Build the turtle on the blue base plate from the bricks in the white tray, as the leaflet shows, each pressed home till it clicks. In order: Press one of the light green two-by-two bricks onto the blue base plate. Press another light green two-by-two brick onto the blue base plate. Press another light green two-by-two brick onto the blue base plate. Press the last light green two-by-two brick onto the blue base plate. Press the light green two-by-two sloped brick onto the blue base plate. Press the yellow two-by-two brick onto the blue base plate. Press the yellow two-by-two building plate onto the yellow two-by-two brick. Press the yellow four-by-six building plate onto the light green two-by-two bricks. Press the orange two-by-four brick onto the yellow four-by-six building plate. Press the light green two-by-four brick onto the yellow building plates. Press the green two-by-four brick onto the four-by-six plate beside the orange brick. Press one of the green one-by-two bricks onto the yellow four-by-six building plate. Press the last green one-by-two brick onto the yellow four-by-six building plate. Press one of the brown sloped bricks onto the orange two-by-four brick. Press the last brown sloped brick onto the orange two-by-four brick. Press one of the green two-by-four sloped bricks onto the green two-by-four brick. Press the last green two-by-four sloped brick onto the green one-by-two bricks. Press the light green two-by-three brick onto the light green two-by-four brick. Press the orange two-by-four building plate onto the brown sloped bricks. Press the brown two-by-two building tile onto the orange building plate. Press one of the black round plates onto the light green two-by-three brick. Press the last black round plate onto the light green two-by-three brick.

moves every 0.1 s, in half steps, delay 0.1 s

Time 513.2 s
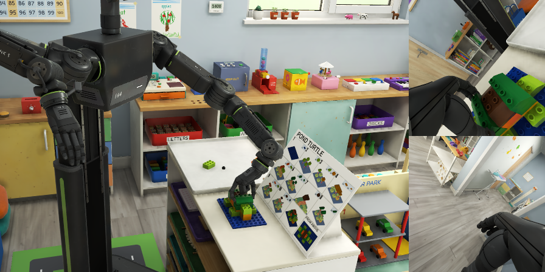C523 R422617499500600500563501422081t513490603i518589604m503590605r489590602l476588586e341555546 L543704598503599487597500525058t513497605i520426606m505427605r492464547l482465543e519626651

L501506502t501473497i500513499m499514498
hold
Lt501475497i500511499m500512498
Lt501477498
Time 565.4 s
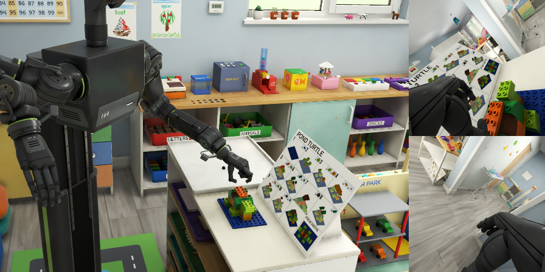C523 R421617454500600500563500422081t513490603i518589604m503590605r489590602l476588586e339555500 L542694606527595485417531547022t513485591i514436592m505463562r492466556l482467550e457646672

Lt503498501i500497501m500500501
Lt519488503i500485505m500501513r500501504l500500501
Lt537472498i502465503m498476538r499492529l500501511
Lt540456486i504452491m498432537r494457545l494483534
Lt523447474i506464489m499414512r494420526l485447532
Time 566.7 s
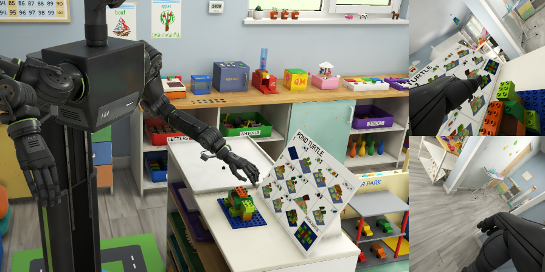C523 R421617454500600500563500422081t513490603i518589604m503590605r489590602l476588586e339555500 L542694606527595485417531547000t546425571i515411604m502418605r487410600l467410582e457646672

Lt484519496i500511498r501511474l508517470
Lt493508497m500502494l503502488
Li501503499m500500496r500500496l501500495
L500508500t499501499i501503499
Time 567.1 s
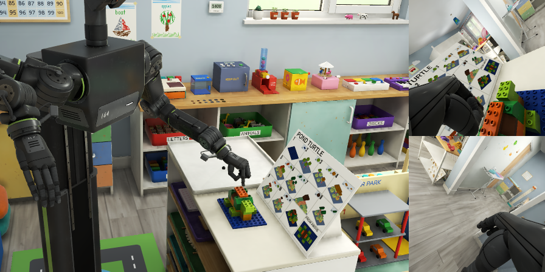C523 R421617454500600500563500422081t513490603i518589604m503590605r489590602l476588586e339555500 L542694606527595485417531547000t520461570i514456606m505464566r491467559l481467554e457646672

L500518500t499501499i500503499l500500497
L500526500498502501500t499501499i500501500
L500530500t499501499
L500528500
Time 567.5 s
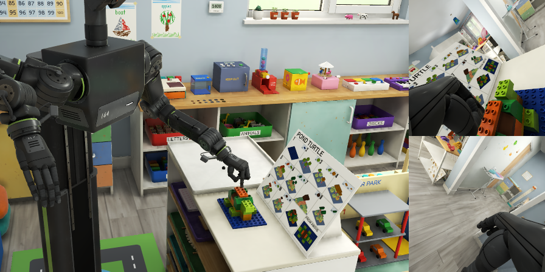C523 R421617454500600500563500422081t513490603i518589604m503590605r489590602l476588586e339555500 L542696605527595485417531547000t519462568i514460605m505463563r491466556l481467550e457647672

L500524500
L500520500
L500516500
L498520501
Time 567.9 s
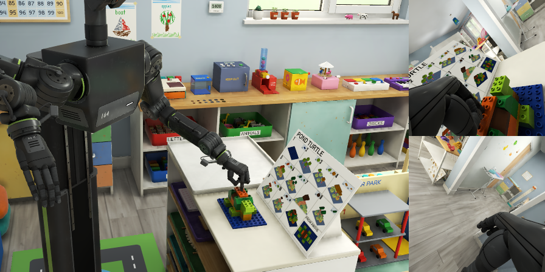C523 R421617454500600500563500422081t513490603i518589604m503590605r489590602l476588586e339555500 L542700605527595484418531548000t518463568i515460605m505463563r491466556l481467550e457648671

L498524501
L500528500i500501500
L500530500
L503534501
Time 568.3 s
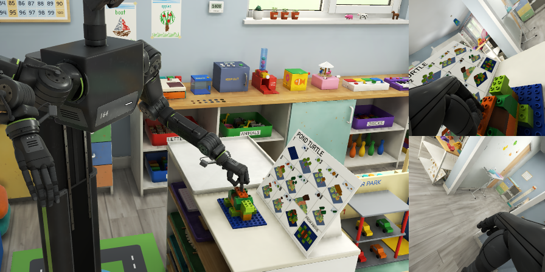C523 R420617454500600500563500422081t513490603i518589604m503590605r489590602l476588586e339555500 L542700605528595484418532548000t518463568i514458605m505463563r491466556l481467550e457648670

L503538501
L503536501i500501500
hold
L503532501
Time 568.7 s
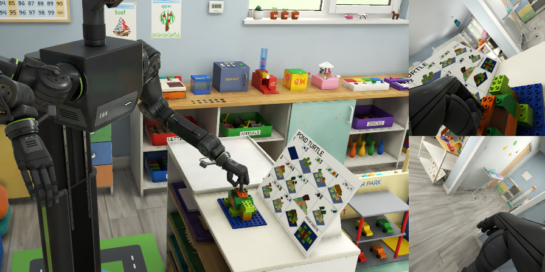C523 R420617454500600500563500422081t513490603i518589604m503590605r489590602l476588586e340555500 L542701605528594483418533547000t518463568i514459605m505463563r491466556l481467550e456648670

L502522499
L502512499
L503500501i500502499
L505484507i500503499
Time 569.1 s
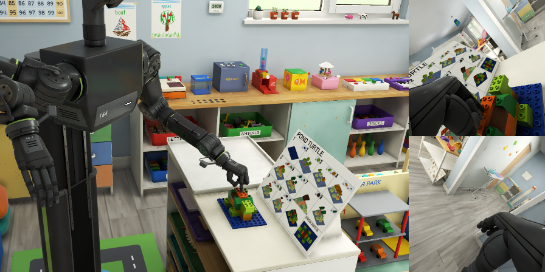C523 R420617454500600500563500422081t513490603i518589604m503590605r489590602l476588586e340555500 L542701605528595483418532548000t518463568i514458605m505463563r491466556l481467550e456648670

L510466515e516472530
L510460520i500501500e519468531
Le513476523
L503490507i500499500
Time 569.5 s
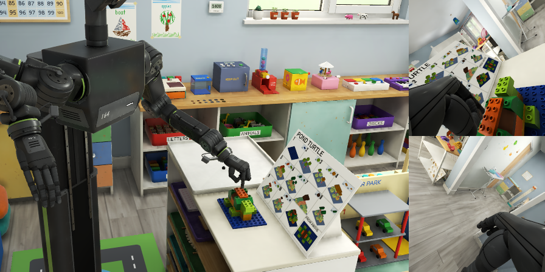C523 R421617453500600500563500422081t513490603i518589604m503590605r489590602l476588586e339555500 L543696607527595484418531548000t518463568i515461604m505463563r491466556l481467550e458645673

hold
hold
hold
Li500499500
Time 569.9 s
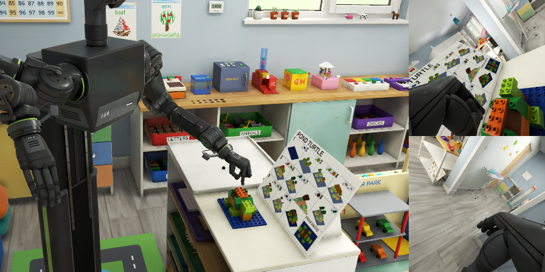C523 R421617454500600500563500422081t513490603i518589604m503590605r489590602l476588586e339555500 L543695608527595484418531548000t518463568i515462604m505463563r491466556l481467550e459644675

Lt500499506i499492503
Lt498506523i497475504
Lt496525535i498462503
Lt495545528i499457498l501500500
Lt497541514i500469496
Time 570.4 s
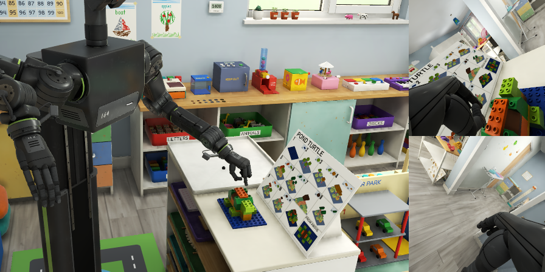C523 R421617454500600500563500422081t513490603i518589604m503590605r489590602l476588586e339555500 L543695608527595484418531548004t516469590i513442608m505463563r491466556l481467550e459644675

Li500483496
Lt499509498
hold
L500502504501498502500t500494501i500503501
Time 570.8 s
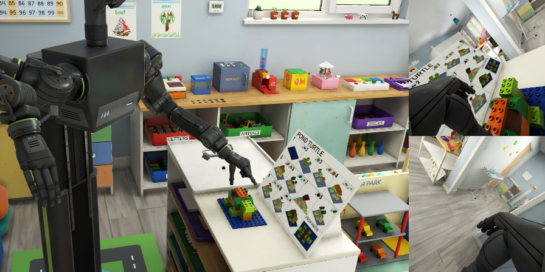C523 R421617454500600500563500422081t513490603i518589604m503590605r489590602l476588586e339555500 L543695608527595484418531548059t513509604i513412604m505463563r491466556l482467550e459644675

L496500528499490507500t500491499i500508500
L490496556497482514500t500487494i500511496
L490496586493474520500t500486487i500512490
L494498608492468523500t500490488i500511487
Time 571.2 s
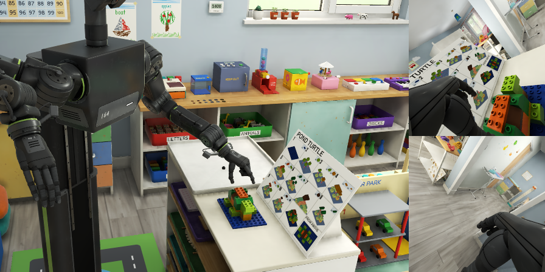C523 R421617454500600500563501422081t513490603i518589604m503590605r489590602l476588586e339555500 L543695612524596485415528544045t513500602i513420604m505463563r491466556l482467550e458642676

L504500621491466525500t500495495i500507495
L518502629490466523500t500494500i501507500m500500498r500500499l501500499
L537502629490468523500t500499499i500500498m500500499r501500500l501500500
L555502625489470522500t500498498i500501497
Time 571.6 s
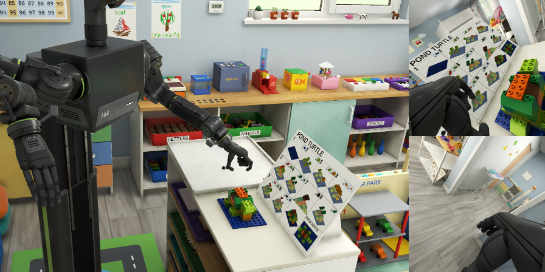C523 R421617454500600500563500422081t513490603i518589604m503590605r489590602l476588586e339555500 L542694628515598483406519528030t513490592i513431594m505463563r491466556l482467550e456633684

L576502614490472519500t500500498m500500501
L590506600491476515500t500495499i501507498
L605516583492478512500t500500499i500501499r499500500
L611528572493482509500t500501500i500499500
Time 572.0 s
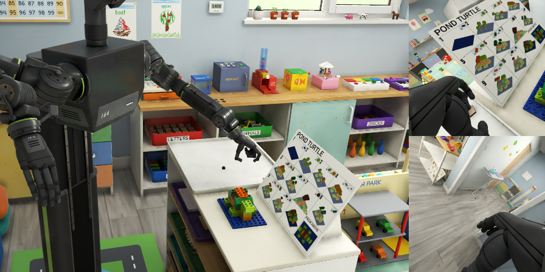C523 R421617454500600500563500422081t513490603i518589604m503590605r489590602l476588586e339555500 L553695650505597478401507509025t513487591i513434592m505463562r492466555l483467550e467622689

L605542561496484506500
L589554548499488503500
L561564527499492503500
L534566510
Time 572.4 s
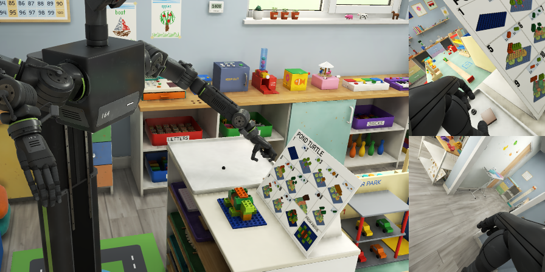C523 R421617454500600500563500422081t513490603i518589604m503590605r489590602l476588586e339555500 L569699660502597474400502500026t513487591i513434591m505463562r491466556l482467550e484621684

L515550500
hold
hold
hold
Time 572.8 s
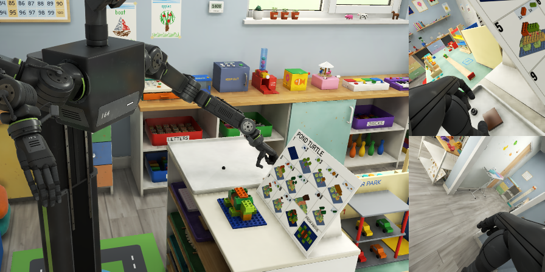C523 R421617454500600500563500422081t513490603i518589604m503590605r489590602l476588586e339555500 L575709663502596474400501498027t513488591i513433592m505463562r491466556l482467550e487631676

hold
hold
hold
L498524490
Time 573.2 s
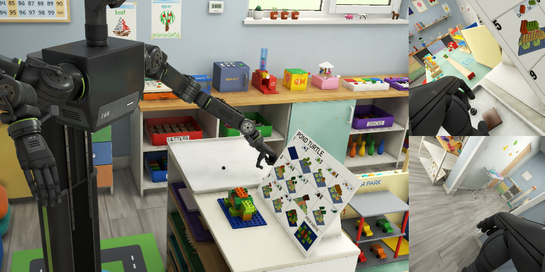C523 R421617454500600500563500422081t513490603i518589604m503590605r489590602l476588586e339555500 L575709662502597474400501498027t513488591i513433592m505463562r491466556l482467550e487631675

L499544481
L499556481
L500554489
L500546496
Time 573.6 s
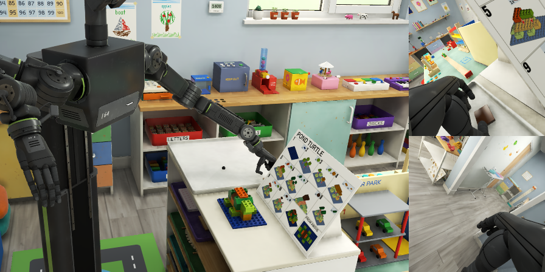C523 R421617454500600500563500422081t513490603i518589604m503590605r489590602l476588586e339555500 L575715660502597474400501498027t513488591i513433592m505463562r491466556l482467550e488635671

L500536500
L500526500
L500520500
L498514501
